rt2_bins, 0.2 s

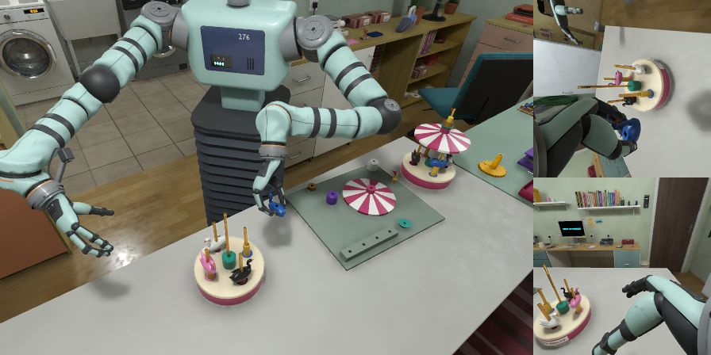R 646 -121 200, -35 62 -70, 88 47 -2, 81, tips 13 -10 103, 18 89 104, 3 90 105. L 485 205 174, 22 54 -81, -79 59 18, 19, tips 12 -23 105, 21 -56 106, 6 -53 105. Base. Camera 1002 263 711, -75 -12 -65, -18 98 2

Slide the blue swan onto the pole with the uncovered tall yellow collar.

0 128 128 128 128 128 128 0 128 128 128 128 128 128 128 128 128 149 99 128 128 128 120 242 128 128 128 128 128 128 128 128 128 128 128 128
